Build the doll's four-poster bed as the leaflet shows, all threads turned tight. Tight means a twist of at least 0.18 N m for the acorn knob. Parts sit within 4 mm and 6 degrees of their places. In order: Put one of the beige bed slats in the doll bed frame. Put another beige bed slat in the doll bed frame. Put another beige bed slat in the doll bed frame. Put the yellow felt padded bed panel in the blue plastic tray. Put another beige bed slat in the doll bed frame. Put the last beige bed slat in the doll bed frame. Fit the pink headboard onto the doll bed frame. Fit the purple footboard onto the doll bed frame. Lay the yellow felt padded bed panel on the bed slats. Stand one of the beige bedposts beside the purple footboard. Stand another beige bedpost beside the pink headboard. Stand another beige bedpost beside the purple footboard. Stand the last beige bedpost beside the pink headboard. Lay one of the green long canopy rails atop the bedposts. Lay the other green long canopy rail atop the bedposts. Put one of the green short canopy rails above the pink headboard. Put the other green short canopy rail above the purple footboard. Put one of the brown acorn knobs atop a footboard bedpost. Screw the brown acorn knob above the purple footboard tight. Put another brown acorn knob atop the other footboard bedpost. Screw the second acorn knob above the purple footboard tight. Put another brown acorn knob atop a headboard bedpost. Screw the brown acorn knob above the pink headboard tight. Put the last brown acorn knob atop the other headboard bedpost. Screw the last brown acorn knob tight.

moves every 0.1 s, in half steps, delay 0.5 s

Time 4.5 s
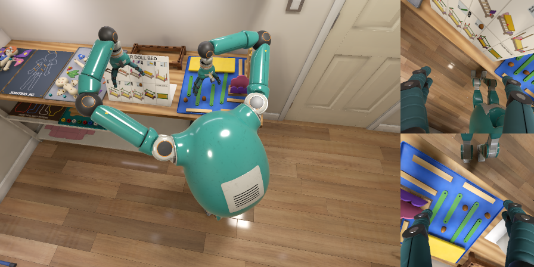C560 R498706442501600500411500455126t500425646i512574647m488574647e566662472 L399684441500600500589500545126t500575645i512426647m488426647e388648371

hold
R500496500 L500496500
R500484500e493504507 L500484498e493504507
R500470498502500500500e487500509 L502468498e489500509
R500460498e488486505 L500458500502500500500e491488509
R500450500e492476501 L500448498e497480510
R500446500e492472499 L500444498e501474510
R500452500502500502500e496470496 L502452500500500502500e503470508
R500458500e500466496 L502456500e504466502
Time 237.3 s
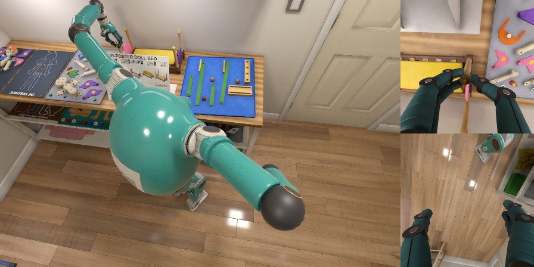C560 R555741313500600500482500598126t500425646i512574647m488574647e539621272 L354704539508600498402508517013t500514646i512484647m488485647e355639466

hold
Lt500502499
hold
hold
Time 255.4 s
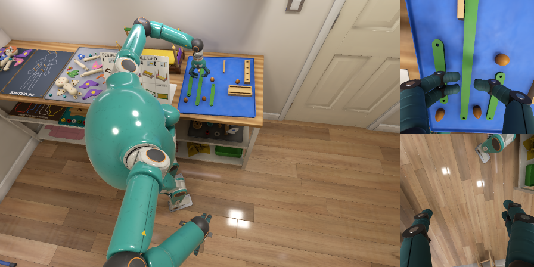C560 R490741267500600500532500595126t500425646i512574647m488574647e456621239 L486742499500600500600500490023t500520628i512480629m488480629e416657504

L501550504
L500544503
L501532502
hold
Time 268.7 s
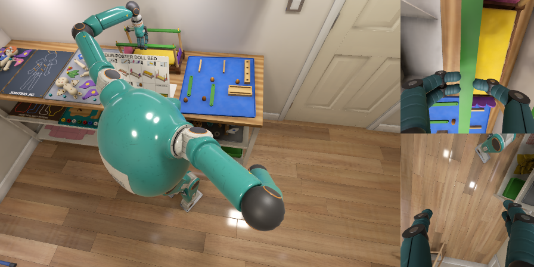C560 R544741313500600500481500598126t500425646i512574647m488574647e529621272 L402705533500600504513496599019t500518629i512482630m488481630e354643474

L498460500
Li500499501m500499501
Lt500501501
hold
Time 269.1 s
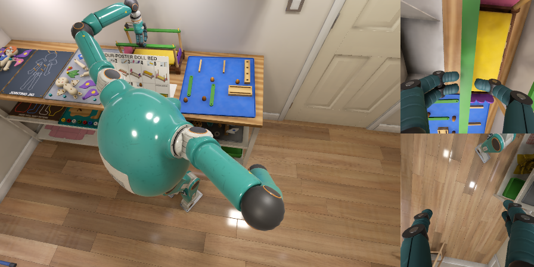C560 R544741313500600500481500598126t500425646i512574647m488574647e528621272 L402696533500600504513496599028t500522629i512478630m488477630e354641474

hold
B501498500
B502495500
B503492500
B504488500
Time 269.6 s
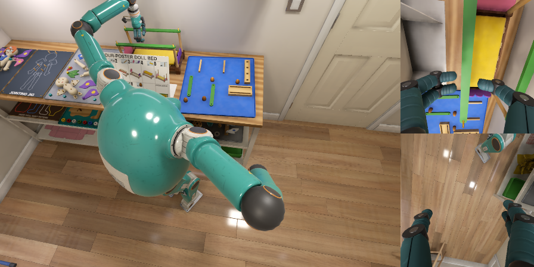C560 R544741313500600500481500598126t500425646i512574647m488574647e529621272 L402691533500600503513497599034t500526630i512475631m488475631e354640474

B505485500
B506482500
B507478500
B508475500
B509473500
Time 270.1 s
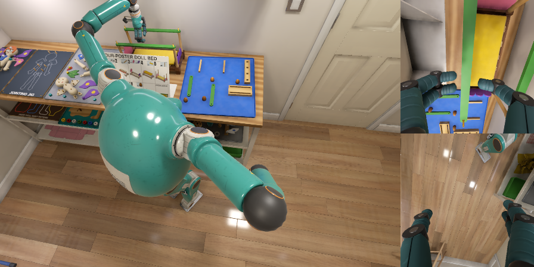C560 R547741312500600500481500598126t500425646i512574647m488574647e532621270 L404692532500600503513497599034t500526630i512475631m488475631e357640473

B510471501
B511469501
B512467500
B512465500
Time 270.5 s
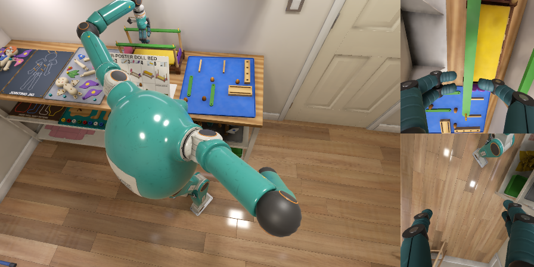C560 R555741309500600499481500598126t500425646i512574647m488574647e541621267 L412692529500600503513497599034t500526630i512475631m488475631e366640469

B513463500
B513462500
B513462500
B513462500
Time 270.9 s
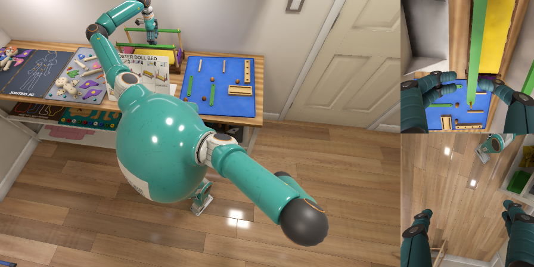C560 R570741304500600500480500598126t500425646i512574647m488574647e554621262 L427692524500600503513497599034t500526630i512475631m488475631e380640464

B514461500
B514461501
B513462501
B513463500
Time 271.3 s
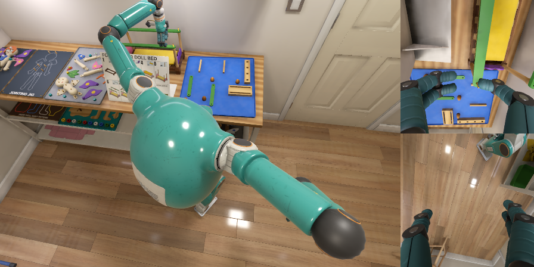C560 R584741298500600500480500598126t500425646i512574647m488574647e571621257 L441691519500600503513497599034t500526630i512475631m488475631e396640459

B512463500
B512465500
B512467500
L500500500 B511468500
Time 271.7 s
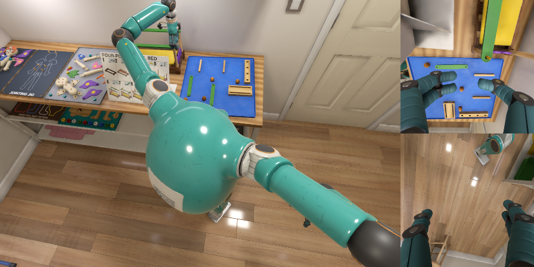C560 R601741293500600500480500598126t500425646i512574647m488574647e588621251 L458691513500600503513497599034t500526630i512475631m488475631e413640453

B510471500
B509473500
B508476501
B507479501
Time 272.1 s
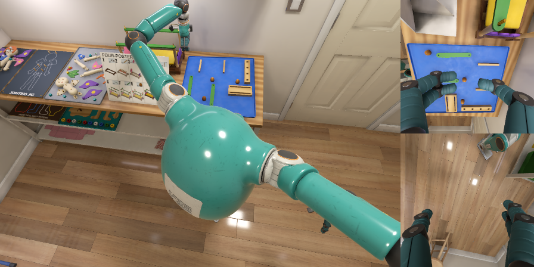C560 R617741287500600500480500598126t500425646i512574647m488574647e603621245 L474691507500600504513497599034t500526630i512475631m488475631e428640447

B506482500
B505485500
B504488500
B503492500
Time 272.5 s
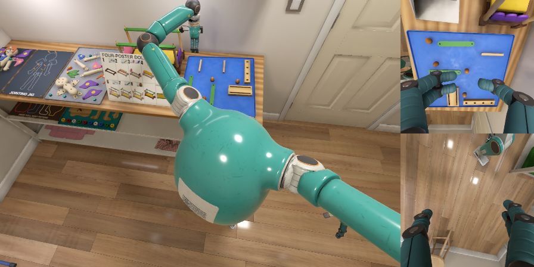C560 R629741283500600500480500598126t500425646i512574647m488574647e615621241 L486691502500600504513497599034t500526630i512475631m488475631e440640443

B502495500
hold
hold
L490520499500516500500t500498500i500502500m500502500
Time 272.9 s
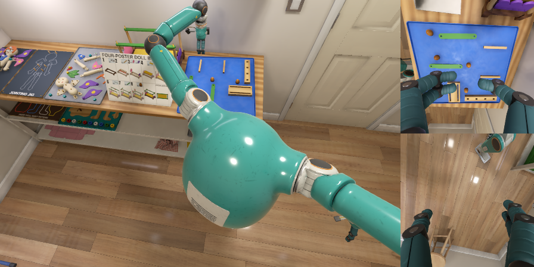C560 R637741280500600500480500598126t500425646i512574647m488574647e622621239 L494691500500600504513497599034t500526630i512475631m488475631e447640440

L479544496500534500500t500497499i500502499m500502499
L469566494500550502500t500492497i500506498m500506498
L463580492500562502500t500498499i500502499m500502499
L459588493498568500500t500494497i500506498m500506498
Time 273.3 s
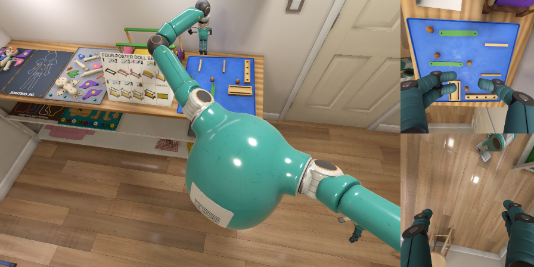C560 R639741280500600500480500598126t500425646i512574647m488574647e623621238 L495691499500600503513497599034t500526630i512475631m488475631e448640440

L457590493498570500500t500502500i500501500m500501500
L457590493500570500500t500502501i500499501m500499501
L459590493500570500500
L459590493500570502500t500502502
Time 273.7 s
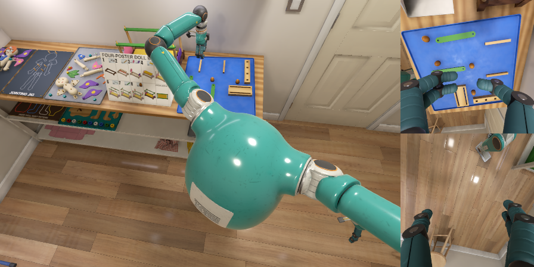C560 R639741280500600500480500598126t500425646i512574647m488574647e623621238 L490702498500600504540497591026t500521628i512478630m488478630e443641437

L459590495500570502500
L459588495498568500500
L463586494498562500500
L473574495500546500500
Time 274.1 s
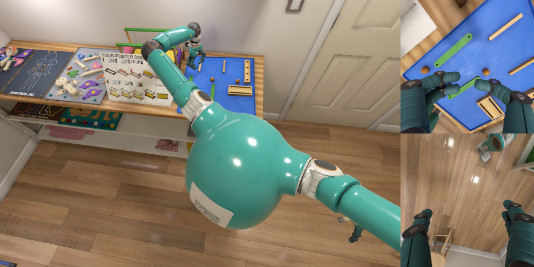C560 R639741280500600500480500598126t500425646i512574647m488574647e623621238 L481722497501600502581498559025t500522628i512480630m488480630e440644436

L483556496500528500500
L494530499500514502500
hold
hold
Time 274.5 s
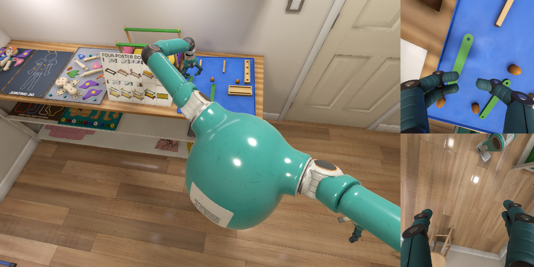C560 R639741280500600500480500598126t500425646i512574647m488574647e623621238 L472741495501600500599499512027t500523630i512479630m488479630e440650436

hold
L498510502
L496522502
L498522502
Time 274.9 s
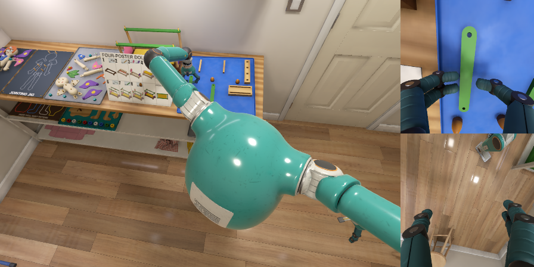C560 R639741280500600500480500598126t500425646i512574647m488574647e623621238 L469751495500600500600500493027t500523630i512479630m488478630e441654437

L500514502
L506506499e507498505
L514502498
L514498500
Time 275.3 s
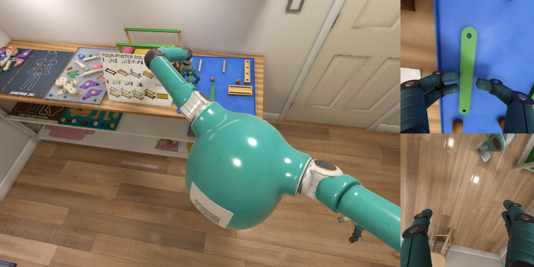C560 R639741280500600500480500598126t500425646i512574647m488574647e623621238 L468754495500600500600500493027t500523630i512479630m488478630e441656438

L506500499
L498500500
L492500501
L494500501
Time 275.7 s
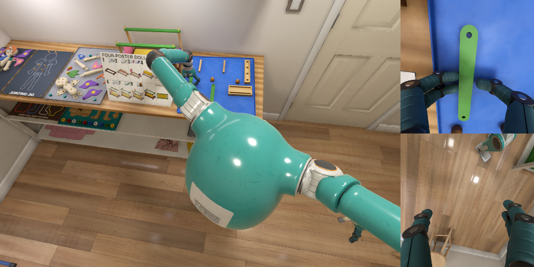C560 R639741279500600499480500598126t500425646i512574647m488574647e623621238 L470755495500600500600500493027t500523630i512479630m488478630e443656439

hold
L500506500
L500508500
L500506500
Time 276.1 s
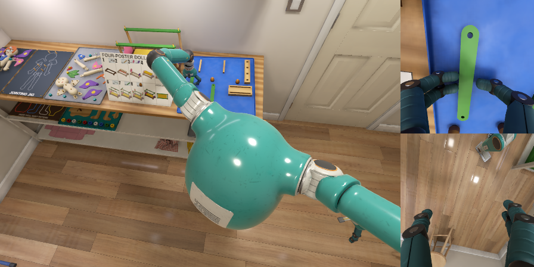C560 R639741280500600500480500598126t500425646i512574647m488574647e623621238 L470755495500600500600500493027t500523630i512479630m488478630e443656439

hold
hold
hold
hold
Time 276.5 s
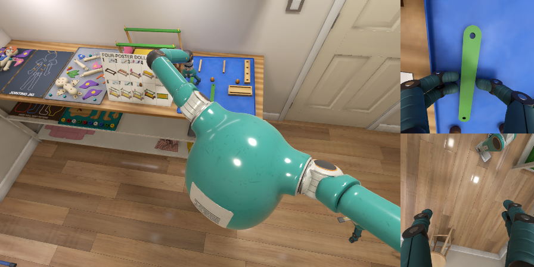C560 R639741280500600500480500598126t500425646i512574647m488574647e623621238 L469756495500600500600500493027t500523630i512479630m488478630e443657439

L502502498i500499500
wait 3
Lt500496500i500504501m500504501
Lt500495500m500505500
L500502500i500505500
Lt500499500i500505500m500502500
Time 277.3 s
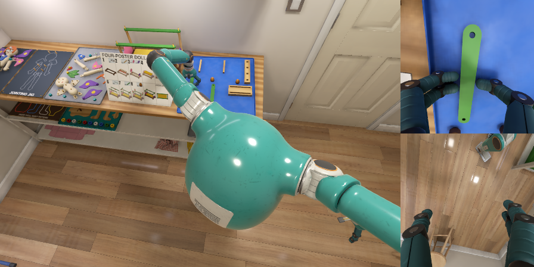C560 R639741280500600500480500598126t500425646i512574647m488574647e623621238 L470757495499600500600501493028t500523629i512478630m488478630e443657439

Lt500502500i500501500
Lt500495497i500505498m500506498
Lt500487492i500510494m500511494
Lt500482489i500514492m500515492
hold
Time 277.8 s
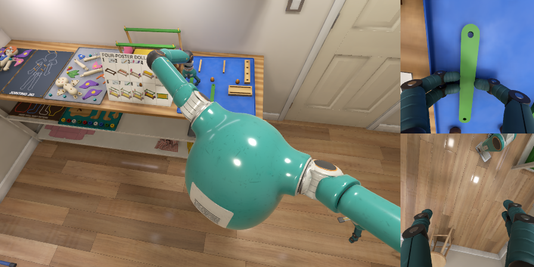C560 R639741279500600500480500598126t500425646i512574647m488574647e623621238 L469756495499600500600501493022t500520630i512482631m488481631e443657439

Lt500483490i500514493m500515493
hold
hold
L500498500
L498490500
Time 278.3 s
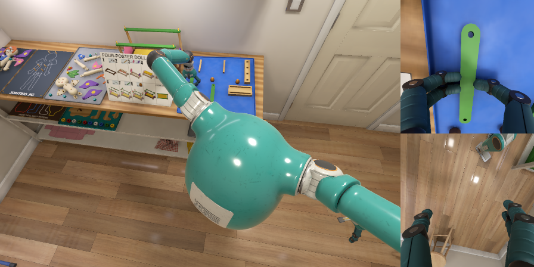C560 R639741280500600500480500598126t500425646i512574647m488574647e623621238 L470757495500600500600500493018t500518629i512483630m488483630e443657439

L496464500
L495434505
L491404509
L487384512
L486374514
L484374514
L484374514500498500500
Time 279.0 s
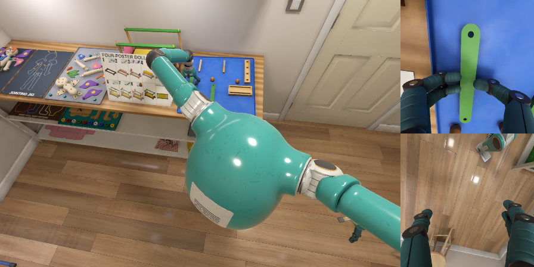C560 R639741280500600500480500598126t500425646i512574647m488574647e623621238 L469749495500600500600500493018t500518629i512483630m488483630e441653437

L486374514
L486374516
L486376516
L488392514
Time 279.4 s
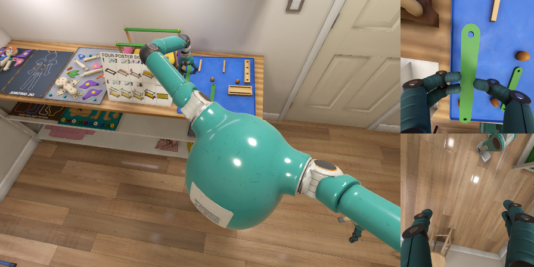C560 R639741280500600500480500598126t500425646i512574647m488574647e623621238 L467726498500600500600500493018t500518629i512483630m488483630e438642433

L489414509
L495452505
L498484502
hold
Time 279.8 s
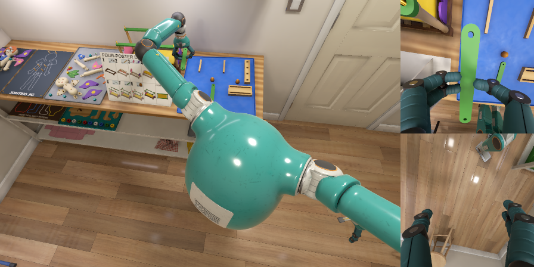C560 R639741280500600500480500598126t500425646i512574647m488574647e623621238 L463695501500600500600500494018t500518629i512483630m488483630e437637431

hold
hold
B499502499
B497505499
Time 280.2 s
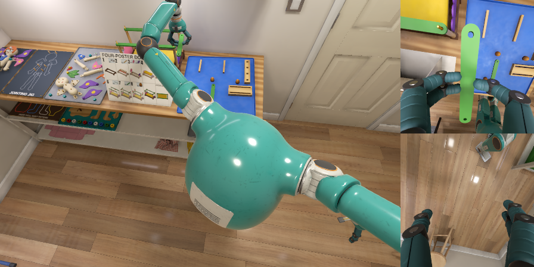C560 R639741280500600500480500598126t500425646i512574647m488574647e623621238 L462683502500600500600500494018t500518629i512483630m488483630e439636432

B496509498
B494512498
B493515497
B492517497
B491519496
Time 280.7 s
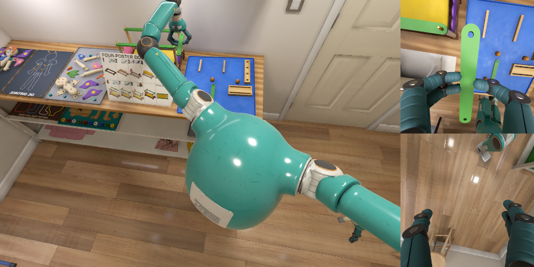C560 R638742279500600500480500598126t500425646i512574647m488574647e622621238 L461683503500600500600500494018t500518629i512483630m488483630e438636433

B489522495
B488524495
B487527494
B486529494
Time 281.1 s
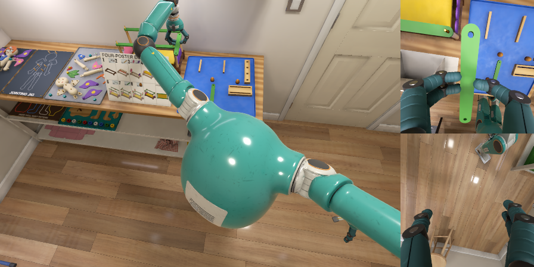C560 R632741280500600500481500598126t500425646i512574647m488574647e615621239 L457683505500600500600500494018t500518629i512483630m488483630e433636435

B485531494
B484532493
B483534493
B483536493
